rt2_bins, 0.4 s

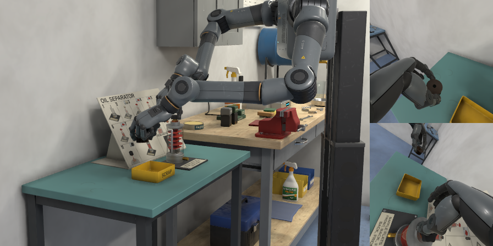R 564 10 192, 0 0 -100, 71 70 0, 56, tips 24 5 123, 26 78 125, 6 77 125, -13 41 66. L 632 322 175, 22 -45 -86, -85 -53 6, 22, tips 18 -20 124, 26 -71 124, 6 -45 63, -14 -43 56. Base. Camera 446 1897 502, 3 -98 -17, -100 -3 0

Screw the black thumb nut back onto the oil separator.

0 136 112 128 128 128 134 152 127 133 128 128 128 128 128 128 128 128 128 128 128 128 128 128 128 128 237 128 128 128 128 128 128 128 128 128 128 128 128 128 128 129
